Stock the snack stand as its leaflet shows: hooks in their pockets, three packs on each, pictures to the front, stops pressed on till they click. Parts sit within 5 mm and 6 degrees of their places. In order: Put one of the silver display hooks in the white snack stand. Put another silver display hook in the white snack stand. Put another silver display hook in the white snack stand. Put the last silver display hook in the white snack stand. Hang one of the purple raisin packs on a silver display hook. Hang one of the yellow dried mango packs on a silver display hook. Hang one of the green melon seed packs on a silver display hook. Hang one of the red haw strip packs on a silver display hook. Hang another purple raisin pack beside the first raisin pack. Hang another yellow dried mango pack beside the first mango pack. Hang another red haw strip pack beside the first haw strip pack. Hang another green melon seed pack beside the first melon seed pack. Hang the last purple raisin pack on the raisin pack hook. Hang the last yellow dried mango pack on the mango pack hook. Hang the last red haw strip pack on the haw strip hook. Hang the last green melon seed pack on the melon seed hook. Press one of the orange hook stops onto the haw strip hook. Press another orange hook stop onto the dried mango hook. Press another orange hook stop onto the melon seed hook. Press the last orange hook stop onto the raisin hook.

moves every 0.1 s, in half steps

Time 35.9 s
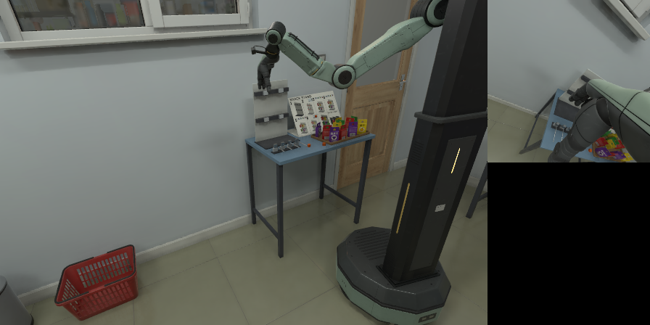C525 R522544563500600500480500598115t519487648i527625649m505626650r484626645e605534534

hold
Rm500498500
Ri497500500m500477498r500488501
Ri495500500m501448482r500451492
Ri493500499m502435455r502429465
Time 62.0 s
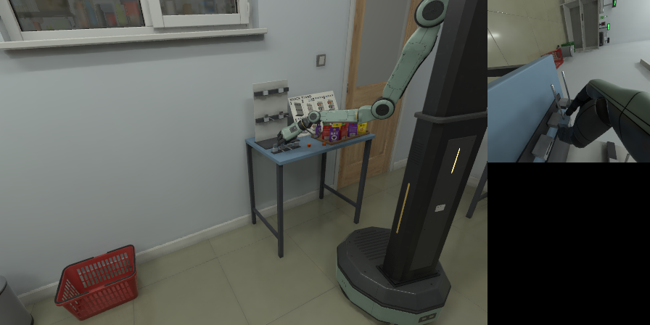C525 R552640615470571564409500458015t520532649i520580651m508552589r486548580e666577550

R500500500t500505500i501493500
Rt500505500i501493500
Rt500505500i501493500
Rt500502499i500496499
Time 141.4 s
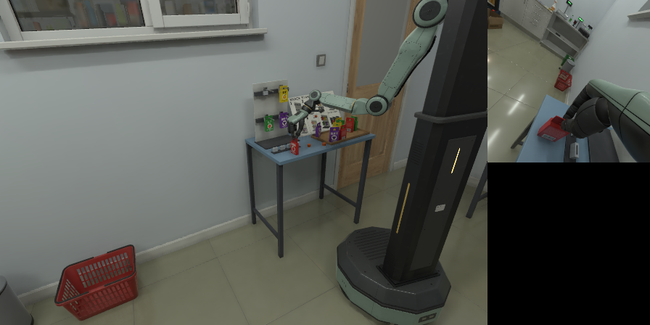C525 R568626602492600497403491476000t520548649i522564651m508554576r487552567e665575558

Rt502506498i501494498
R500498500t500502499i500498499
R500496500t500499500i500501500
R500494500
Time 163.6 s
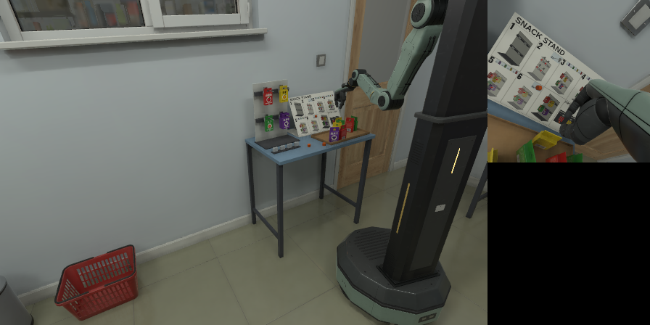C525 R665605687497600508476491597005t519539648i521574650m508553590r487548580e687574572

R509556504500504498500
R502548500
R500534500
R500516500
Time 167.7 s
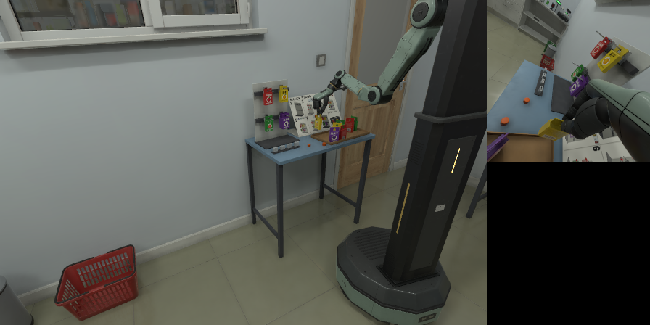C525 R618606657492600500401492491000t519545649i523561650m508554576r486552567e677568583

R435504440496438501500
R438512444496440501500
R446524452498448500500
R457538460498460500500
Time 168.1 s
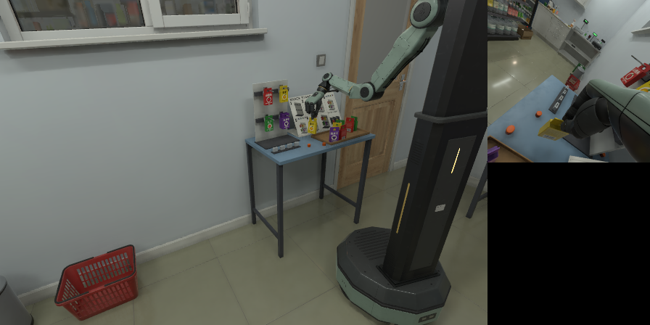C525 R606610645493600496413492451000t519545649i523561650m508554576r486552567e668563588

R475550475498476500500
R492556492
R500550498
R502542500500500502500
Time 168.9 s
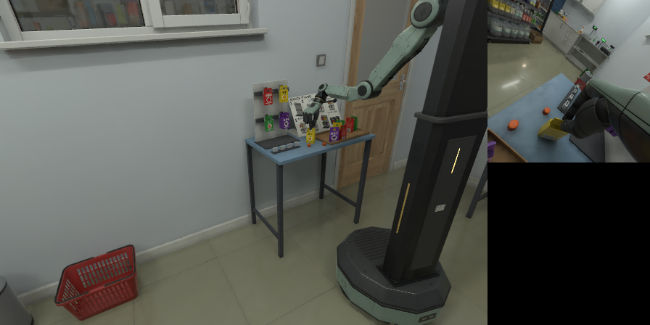C525 R603626643493600494417491445000t520547649i523562650m508554576r486552567e665561590

hold
Ri501491497
Rt502507498i501493498
Rt500502499i500497499
R500500500t500499500i500501500
R500498500
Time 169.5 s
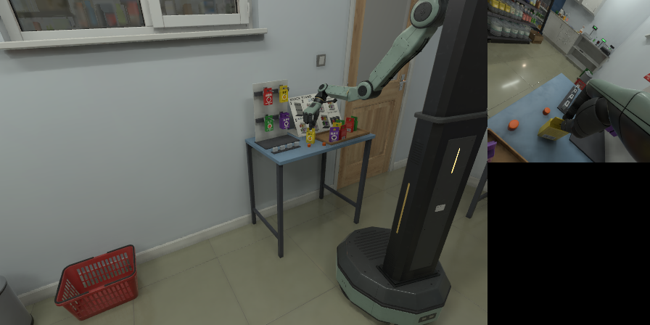C525 R604625643493600494417491445000t519546649i523563651m508554576r486552567e665561590

R500496500t501500500
R500486500i500503500
R500474500t501498499i499508501
R498464499504506499500t500495499i498513500m500499504r500498503
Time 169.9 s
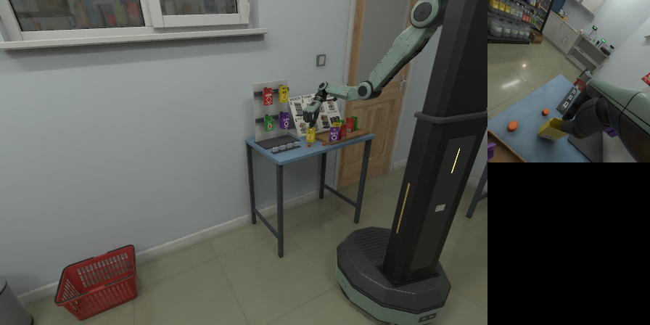C525 R604622643493600494417491445000t519544649i523563651m508554576r486552567e666562589

R498460499508512498500t500491498i497518498m500500507r500499506
R497468497511524495500t500489499i498518499m500500507r501499506
R495482497516536492500t500489500i499510499m500497506r501499507
R493494496525546492500t500490501i499506501m500498505r500499506
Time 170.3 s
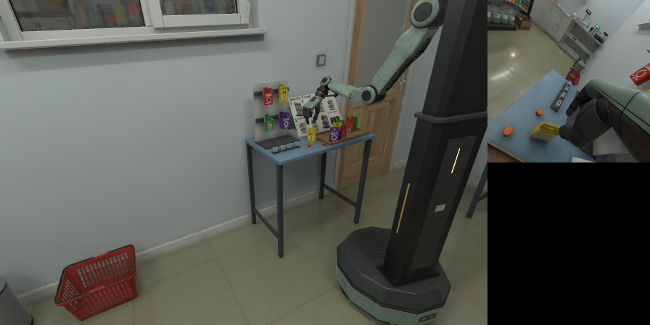C525 R603616643497600505408499460015t520534648i521583650m508553584r487550574e668567580

R490504494529550491500t500490501i499506500m500499505r500498505
R492510494529552491500t500489500i499509500m500500503r500499503
R495512495529554493500t500489500i499510500m500501502r500499502
R495514495529554493500t500488500i500511500m500501502
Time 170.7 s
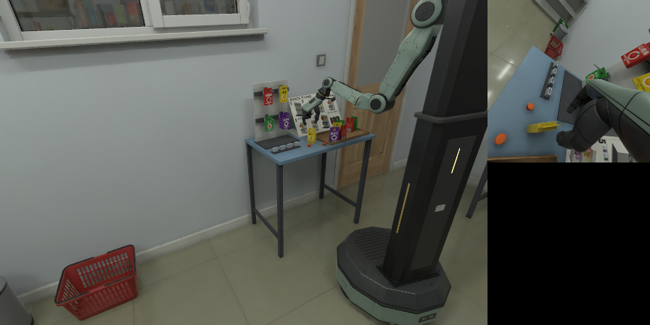C525 R602617643510597524401510501031t519521649i520591650m508551588r487549579e672575563

R495514495531552492500i500509500m500501501
R497514495531548494500
R499514494530546494500
R499514496526542495500
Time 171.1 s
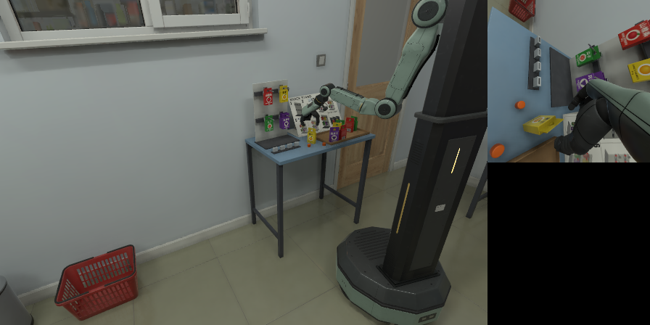C525 R602620642527589537409511541044t519513649i520600650m508552589r486548580e674578552

R499514496526540497500
R499514496524536496500
R500512498520528497500
R500508498516522498500
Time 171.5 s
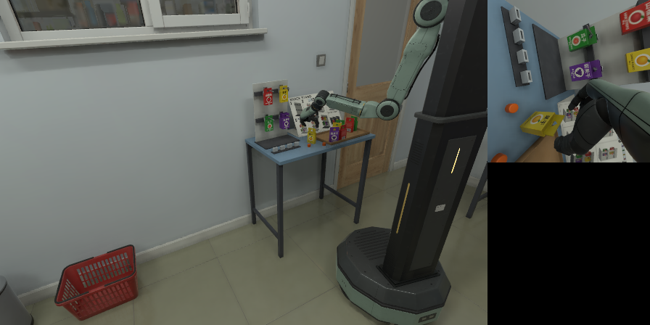C525 R603622642539582542424503565044t520513649i520600650m508552589r486548580e673579548

R501506498512516497500
R501504498508510498500
R502502500
R500500500
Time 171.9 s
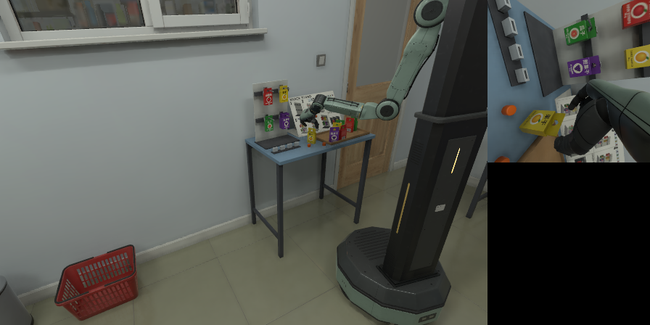C525 R603623642544579544430500571044t520513649i520600650m508552589r486548580e672578548

hold
hold
R504516499500504500500
R508532498498508500500
R505538497498508500500
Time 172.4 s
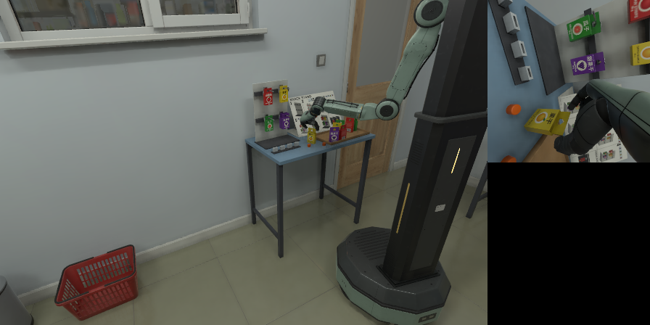C525 R604627641546579541433500574044t520513649i520600650m508552589r486548580e672578548

R501536498500506500500
R502530500
R500522500
R500512500
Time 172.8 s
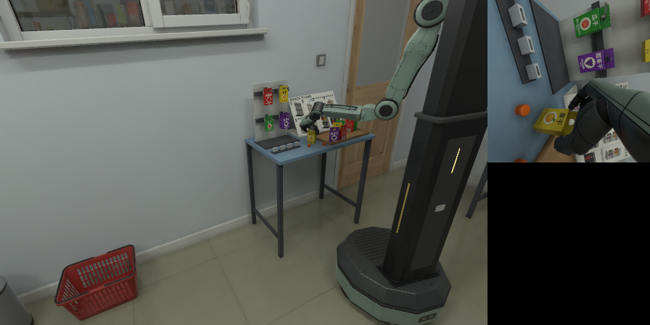C525 R604633641546579540434500575044t520513649i520600650m508552589r486548580e671578549

hold
hold
R502500500t500503500i500499500
R502502501t500506500i500496500
Rt500506500
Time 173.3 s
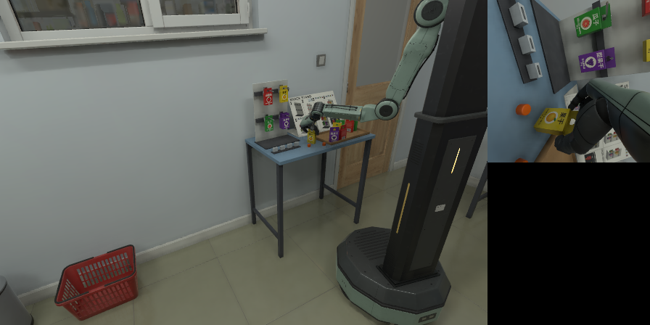C525 R605634641546579540434500575040t519516649i520598650m508552589r486548580e671578549

Rt500505500i500495500
Rt500504500i500495500
Rt500504500i500495500
Rt500499500i500499500
Rt500503499i500496499m500500499r500500499
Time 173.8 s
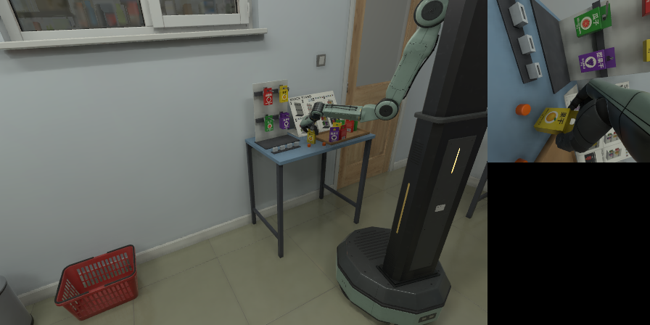C525 R604634641546579540434500575035t519519649i519594650m508552589r486548580e671578549

Rt501507499i501492499m500500496r500500496
Rt501511499i501490499
R500496500m500500496r500500496
R500478500t500511499i501490499m500500496r500500497
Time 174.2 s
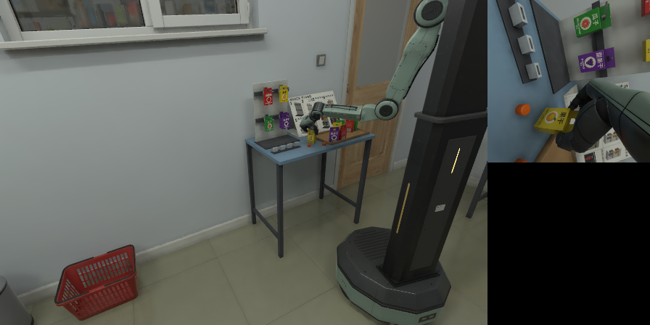C525 R604633641546579541434500575033t520521649i520593650m508553585r486549575e671578549

R500454498500498500500m500500496r500500497
R495428495500492500500m500500496r500501497
R486410493498482500500m500500496r500501497
R475402490498464499500
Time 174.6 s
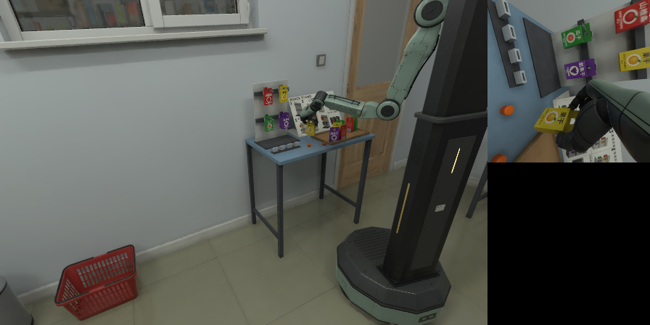C525 R602616640541579545426500567033t519521649i520592650m508553580r486549571e672579548

R465400486498450499500m500500497r500501497
R461400483498444499500m500501497r500501497
R459402484498440500500
R457404484500438500500m500501498r500501498
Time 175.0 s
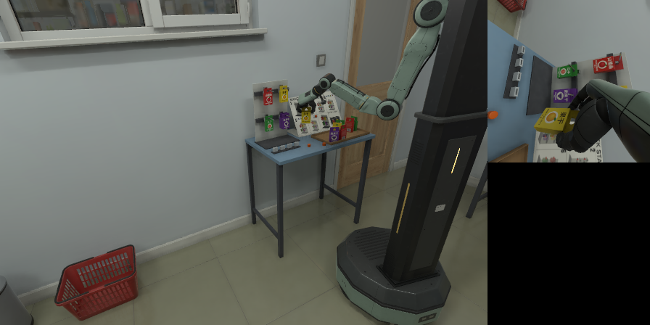C525 R592594637518579558404501529033t519521649i520592650m508554576r486550568e673579548

R457404486500436500500
R458408488498436500500
R459412492499438502500
R461422500500444502500
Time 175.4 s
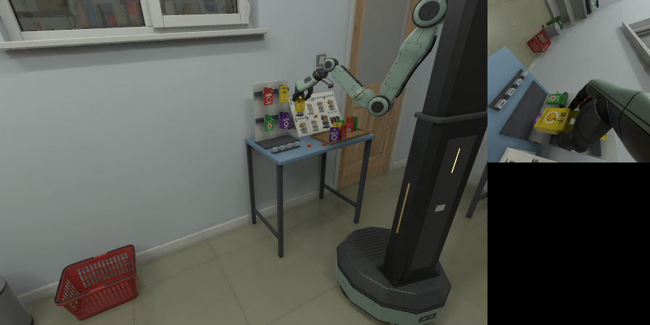C525 R581574634489579561402501482034t519521649i520592650m508554576r486551567e667576558

R462432512500450502500
R465450525498464500500
R470470537498478500500
R477486537498490500500
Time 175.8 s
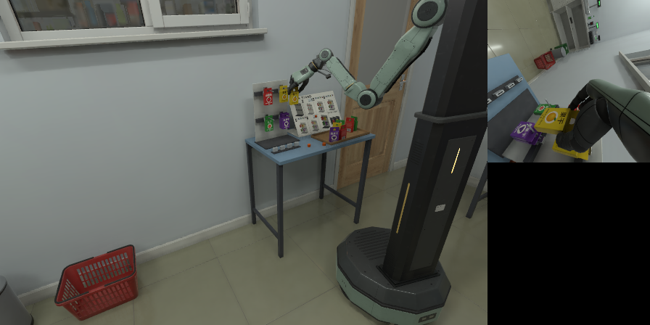C525 R573565640475579556409500459034t519521649i520592650m508554576r486551567e659569571

R484494533
R491496521
hold
R500500500
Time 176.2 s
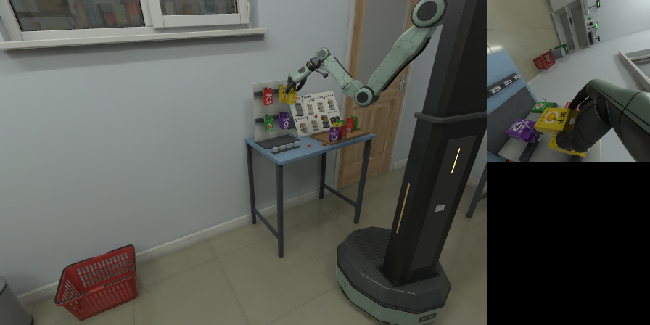C525 R572564644475579556409500459034t519521649i520592650m508554576r486551567e657566575

hold
hold
R495500512500498500500
R490500523
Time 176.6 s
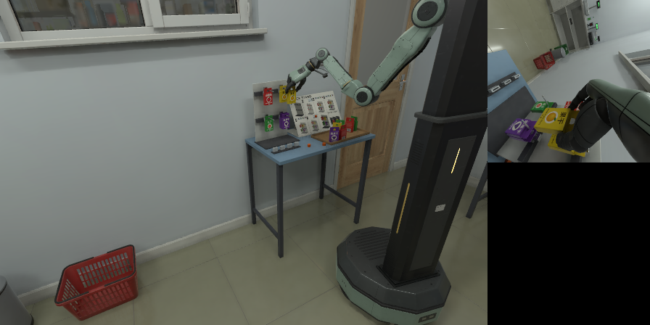C525 R571564646474579556409500458034t519521649i520592650m508554576r486551567e656566576

R487498530498498500500
R487498530
R486498533500498500500
R484500533
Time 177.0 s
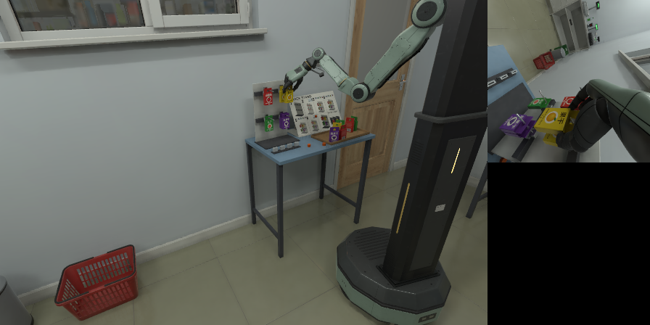C525 R568564653474579555410500457034t519521649i520592650m508554576r486551567e654562581

R484498535
R484500535
R487504530500500500500
R493508520
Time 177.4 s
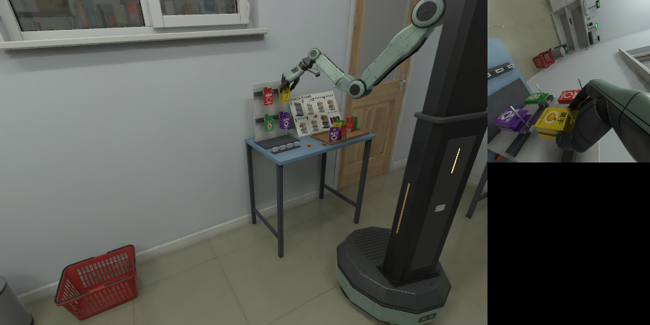C525 R564565660474580554410500456034t519521649i520592650m508554576r486551567e651558586

R496504509
hold
R501500498
hold
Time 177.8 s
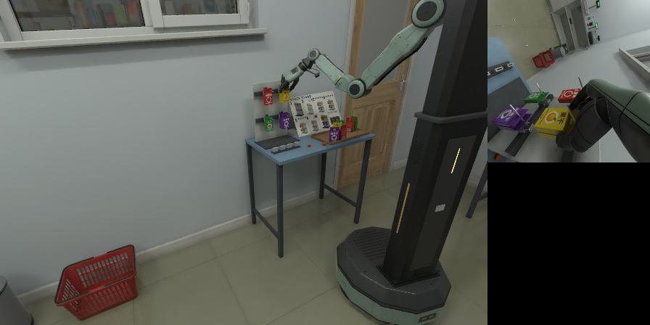C525 R564565660474580555410500456034t519521649i520592650m508554576r486551567e651558586

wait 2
Rt500505500i500495500
R500498500t501500500i500499500
Rt500499500i500501500
hold
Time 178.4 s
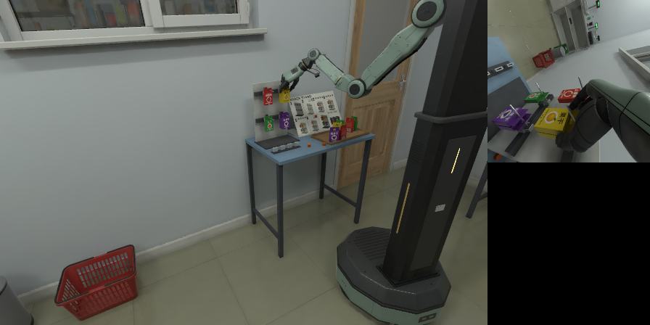C525 R564565660474579555410500456036t520519649i519594650m508554576r486551567e651558586

Rt499499500i500501500
Rt500499500i500501500
Rt500495500i500505500m500500501r500500501
Rt500491500i500508500m500499506r500498506
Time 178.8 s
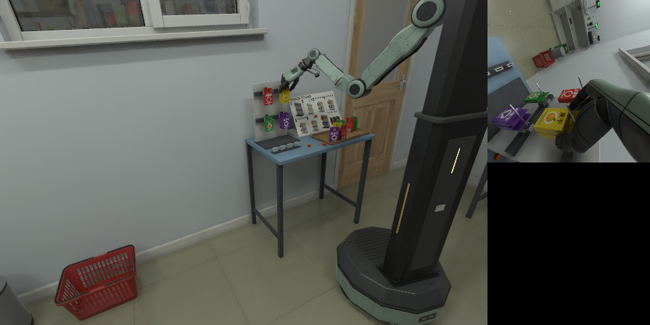C525 R564565660474580555410500456038t519517649i519596650m508554576r486551567e651558586

Rt500490500i500510500m500498509r500499506
Ri500506500m500498509r500499506
Rm500500507r500499506
R503494495t500504500i500498500m500501506r500499506
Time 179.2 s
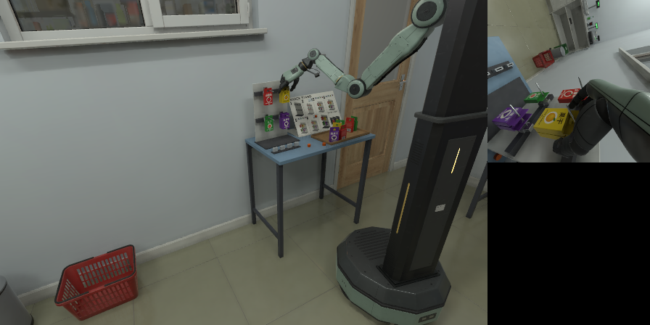C525 R564565660474579555410500456051t520508649i519604650m508552586r486549575e651558586

R508478483t500508500i500494500r500499505
R515460471t500511500i500491500
R524446459498506500500t500511500i500489500
R537444451493516504500t500510500i500489500
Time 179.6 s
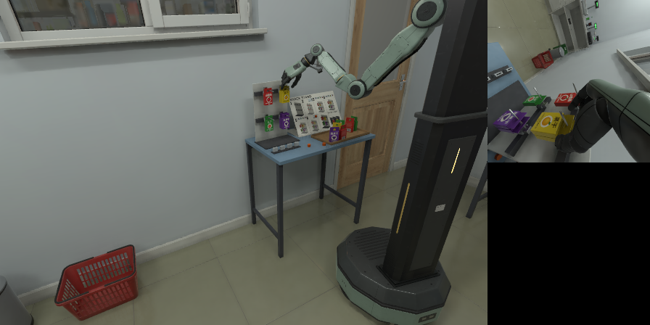C525 R568557654474580555409499458037t519518649i519596650m508553590r486548580e651559585

R566464452484532510500t500509500i500489500
R592496458479548514500t500509500i501489500
R606526471474554513500t500510500i501489500
R612548486474556513500t500510500i501489500
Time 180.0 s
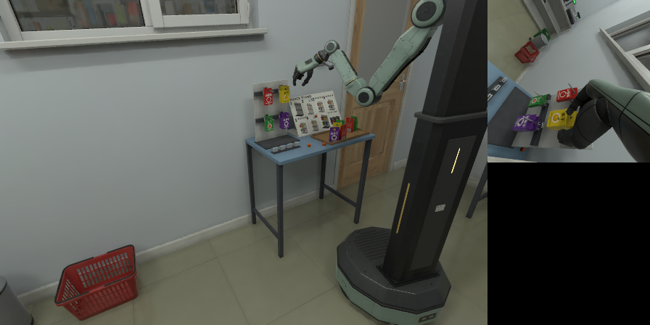C525 R586555645483585550401487490019t519529649i520582650m508553590r486548580e662568575

R612560494476554512500t500509500i500494500
R609564497476552510500t500504500i500495500
R607566499476554510500t500500499
R609568499478554510500t500504499i501493499m500500499r500500499
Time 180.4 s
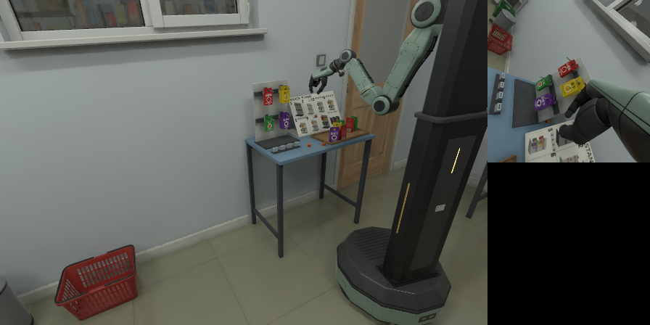C525 R611569644493592538408479533008t519537649i521575650m508553590r486548580e677577560

R609568499477554508500t500502500i500499500m499500500r501500500
R608568501477554508500t500504499i500497499m500500499r500500499
R608570501478552510500t500500501i500502500m500499500r500500501
R608574501478552510500
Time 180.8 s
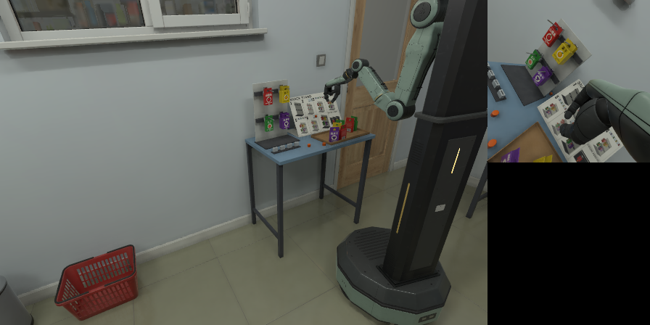C525 R635584643497597523431482570003t520540648i521571650m508553589r487548579e687580545

R601576501479550507500t500499501
R589576500483544504500
R568572501486536503500
R548570500490526502500
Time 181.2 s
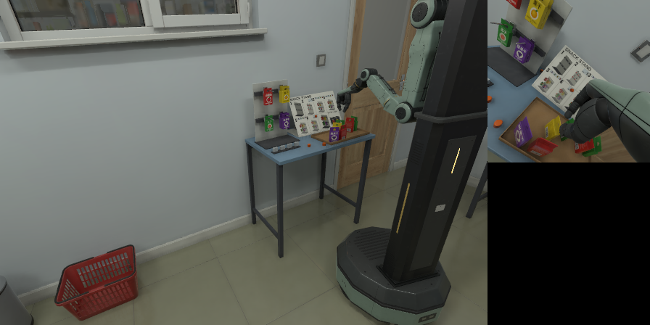C525 R654601643496599510458490590005t519539649i521573650m508552590r487548580e691581535

R525566500496514501500
R508560500
R502548500
R500534500
